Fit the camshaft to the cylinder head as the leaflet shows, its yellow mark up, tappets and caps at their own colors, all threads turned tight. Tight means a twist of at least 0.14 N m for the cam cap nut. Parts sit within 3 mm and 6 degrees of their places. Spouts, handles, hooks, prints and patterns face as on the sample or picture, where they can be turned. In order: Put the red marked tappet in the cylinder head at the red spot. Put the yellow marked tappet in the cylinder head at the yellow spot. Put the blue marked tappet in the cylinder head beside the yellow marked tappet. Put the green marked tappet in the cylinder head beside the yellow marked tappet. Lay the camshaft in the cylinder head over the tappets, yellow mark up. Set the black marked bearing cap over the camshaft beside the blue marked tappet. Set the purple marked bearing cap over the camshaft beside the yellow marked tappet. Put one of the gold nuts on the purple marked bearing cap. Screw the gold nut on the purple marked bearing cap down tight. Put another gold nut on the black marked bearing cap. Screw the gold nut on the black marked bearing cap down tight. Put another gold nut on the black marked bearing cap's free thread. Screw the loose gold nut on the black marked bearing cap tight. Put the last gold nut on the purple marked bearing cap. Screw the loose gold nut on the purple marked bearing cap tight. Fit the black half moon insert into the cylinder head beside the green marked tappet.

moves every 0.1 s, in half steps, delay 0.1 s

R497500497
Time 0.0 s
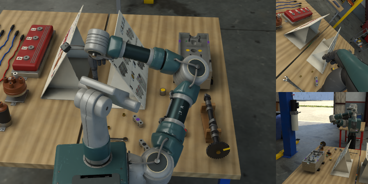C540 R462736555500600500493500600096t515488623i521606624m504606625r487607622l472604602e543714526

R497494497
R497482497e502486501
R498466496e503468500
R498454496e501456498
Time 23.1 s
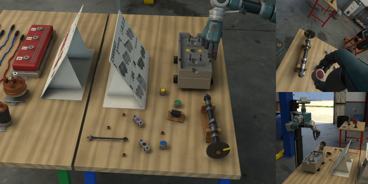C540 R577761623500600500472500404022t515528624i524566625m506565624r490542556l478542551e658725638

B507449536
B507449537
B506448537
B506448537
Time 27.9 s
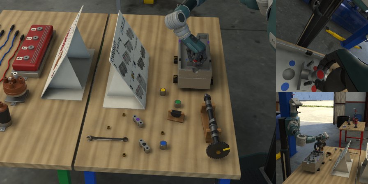C540 R566791648500600500591500460022t515528624i524566625m506565624r490542556l478542551e587735721

R503498500
hold
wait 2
R502508491513500506500
R501516486525500510500
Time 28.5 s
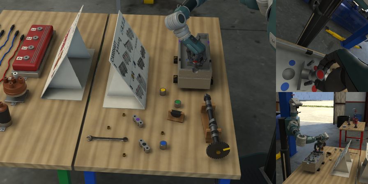C540 R566791649500600501591501459022t515528624i524566625m506565624r490542556l478542551e587735720

R504516480526498509500
R504512483521500506500
R506510489512500504500
R506508492
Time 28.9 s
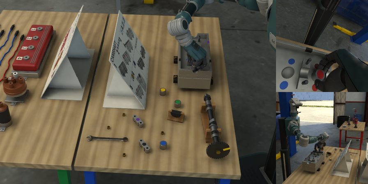C540 R566795646494598518591513461022t515528624i524566625m506564624r490542556l478542551e582738715

R506510492
R504508493
R501506496491500498500
R498506499481502495500
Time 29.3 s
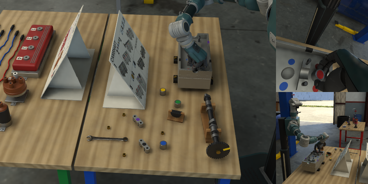C540 R567796646494598518591513462022t516527624i524566625m507564624r490542556l478542551e582738715

R497508503475502493500
R498510506474502491500
R498512506481502495500
R500514503
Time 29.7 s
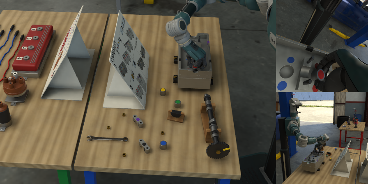C540 R566797646500600501592501460023t515528624i524566625m506565625r490542556l478542551e586738719

R502512501
hold
hold
hold
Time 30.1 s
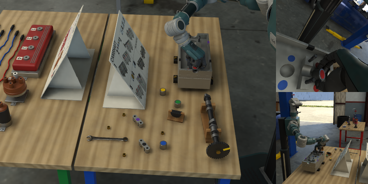C540 R566798646500600499592500460023t514528624i524566625m506565625r490542556l478542551e586738719

R503498500
R503490500t504515496
R502480501e501484506
R500472503500500500500
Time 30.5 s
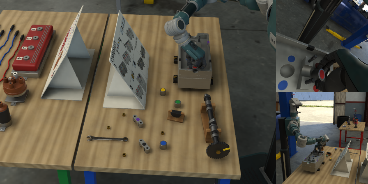C540 R566797647500600500592500460023t515528624i524566625m506565624r490542556l478542551e586737720

R499474507
R498482512
hold
hold
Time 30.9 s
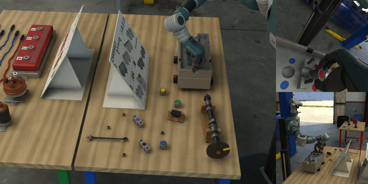C540 R565793649500600500592500460023t516528624i524566625m506564624r490542556l478542551e587735721

R501498498
hold
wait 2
R504490498
R504478498
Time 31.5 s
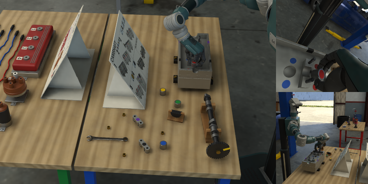C540 R565792649500600500592500460023t516528624i524566625m506564624r490542556l478542551e587735721

R503458500
R503442503
R505430519494500501500
R507430542485500503500
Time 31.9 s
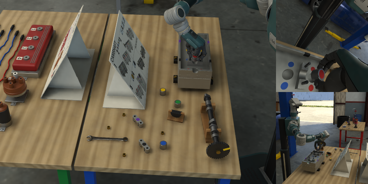C540 R565781650500600498592500460023t516528624i524566625m506564624r490542556l478542551e589731723

R513466573476500504500
R515510592471500504500
R514540597469500506500
R512550587472500506500t500516495
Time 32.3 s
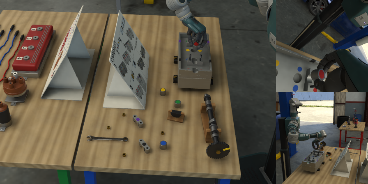C540 R567780668496598478592495460023t516528624i524566625m506564624r490543556l478542551e607723734

R509556562479500504500
R505554535487500503500
R501542514
R502528504
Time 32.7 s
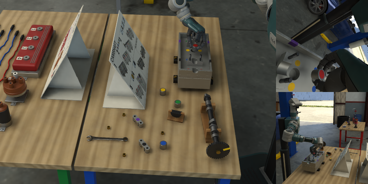C540 R568791677494595468592492461023t515528624i524566625m506564624r490543556l478542551e613720737

hold
R504502498
hold
hold
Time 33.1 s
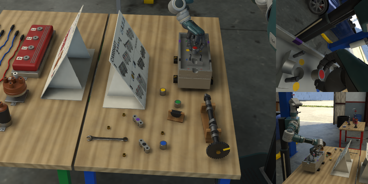C540 R568793677494595468592492461023t515528624i524566625m506564624r490543556l478542551e612721737

R503506497
R503514497
R501516498
R503514500t501512497i499494499m500495498
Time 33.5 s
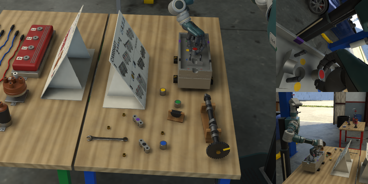C540 R568795677494595468592492461023t515528624i524566625m506564624r490543556l478542551e612721736

R503510500t500504499i500498499m500498499
Rt500499500i500501500m500501500
Rt500499500i500501500m500501500
Rt500498500i500502500m500502500
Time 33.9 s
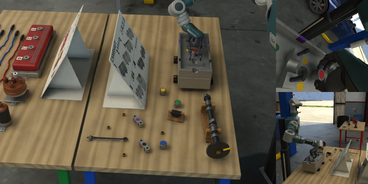C540 R568796677494595468592492461026t515526624i524568625m506566625r490543556l478542551e611722736

Rt500498500i500503500m500502500
Rt500494500i500506500m500506500r500499502l500499501
Rt500492500i500508500m500510500r500497503l500500503
Rt500493500r500498506l500499504
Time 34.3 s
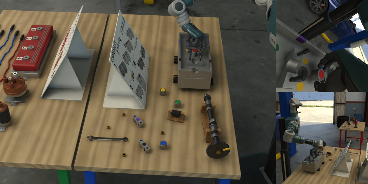C540 R568796677494595468592492461037t515521624i524573625m506572625r490541557l478542552e611722736

Ri499504500r500499504l501498506
Rr500500503
Rr500501504l500499502
Rl500500502
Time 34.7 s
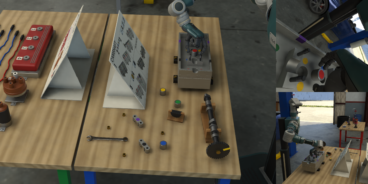C540 R568796677494595468592492461045t515517624i523577625m506577625r490540563l478540558e611722736

Rm500500501
Rr500500502
hold
Rl501499501
R503496497
R503488497
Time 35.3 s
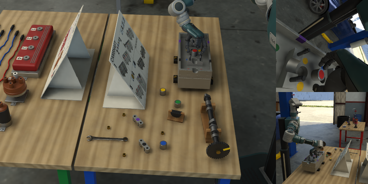C540 R568796677494595468592492461046t515517624i523577625m506577626r490541566l479539560e611722736

R503476500
R503458500504502498500
R503440497510506498500
R501424493525514495500
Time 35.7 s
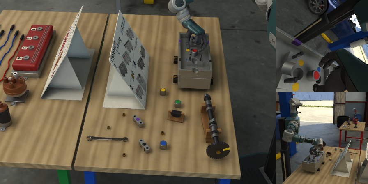C540 R568788677495596471591493459046t515517624i523577625m506577626r490541566l479539560e613720737

R502418491539520490500
R501442493540520489500
R499474494530518491500
R501502496518510494500
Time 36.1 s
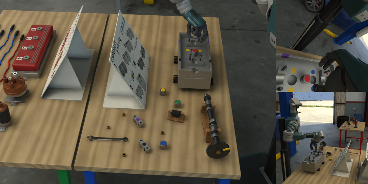C540 R568776677499600497584499446046t515517624i523577625m506577626r490541566l479539560e610721736

R504516498507504498500
R504514498
R503506500
hold
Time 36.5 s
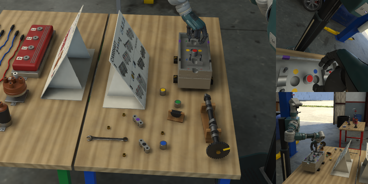C540 R568779677500600500583500444046t515517624i523577625m506577626r490541566l479539560e609721735

hold
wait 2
R504508498
R504520498
R503540500
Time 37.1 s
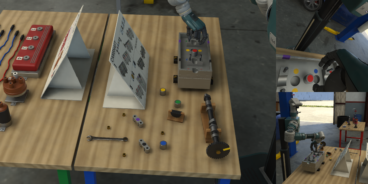C540 R568781677500600500583500444046t515517624i523577625m506577626r490541566l479539560e609722735

R501552498
R501552498
R501544498
R503534500
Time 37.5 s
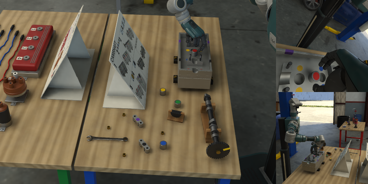C540 R568792677500600500583500444046t515517624i523577625m506577626r490541566l479539560e608724735

R504526498
hold
R501502498
hold
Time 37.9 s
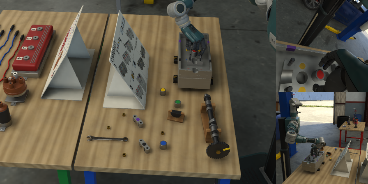C540 R568795677500600500583500444046t515517624i523577625m506577626r490541566l479539560e607725734

Rt500505500i500495500m500494500
Rt500511500i500489500m500488500
Rt500512500i500488500m500487500
Rt500510500i500493500m500494499
Rt500499500i500495500m500496499
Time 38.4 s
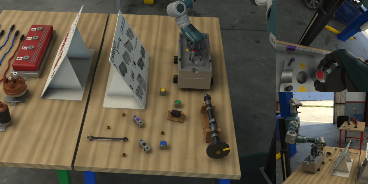C540 R568795677500600500583500444025t515526625i524567626m506566626r490541566l479539560e607725734

Rt500502499i500498499
R504500498t501509497i499495498m500494498r500500497l500500498
Rt502518495i499494498m500493497
Rm500493497l501500497
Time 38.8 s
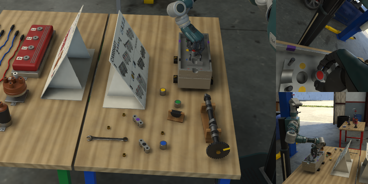C540 R568795677500600500583500444024t515526624i523566625m506564625r490541564l479539558e607725734

Ri499493498m500492497r500500497l501501497
Ri499492498
Rr500500497l500500498
Rr499500497l500500498
hold
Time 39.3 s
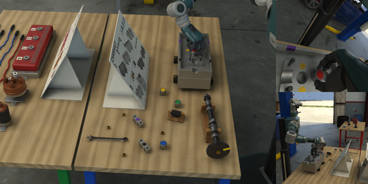C540 R568795677500600500583500444023t515527624i524565625m506564625r491540561l479539555e607725734

R501498498r500501497l500501498
hold
hold
R501498498r499501498l500501498
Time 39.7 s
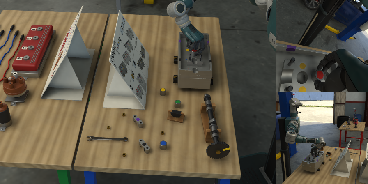C540 R568795677500600500583500444023t515527624i524565625m506564625r490541557l479540553e607725734

hold
hold
R503488500
R503476500
R503452497
